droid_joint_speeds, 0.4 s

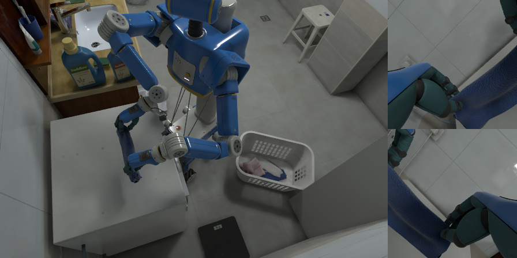R joints 121 19 -98 97 -116 92 -58, 562 103 1022, 39 -13 -91, 87 -29 41, 5, tips 18 34 124, 22 55 125, 5 53 126. L joints 33 48 2 106 61 -71 0, 643 270 1021, 36 -18 -91, -82 41 -41, 4, tips 14 -35 125, 22 -54 126, 3 -53 126. Torso joints 528. Base. Camera 738 655 1909, -38 -34 -86, -72 70 4

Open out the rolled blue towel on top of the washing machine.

[0.00, 0.01, 0.00, 0.02, 0.00, 0.00, 0.01, 1.00, 0.000, 0.000, 0.000, 0.000, 0.000, 0.000, 0.000, 0.000, 0.000, 0.00, 0.00, 0.00, 0.01, 0.00, 0.00, 0.01, 1.00, 0.000, 0.000, 0.000, 0.000, 0.000, 0.000, 0.000, 0.000, 0.000, 0.000, 0.000, 0.000, 0.000]
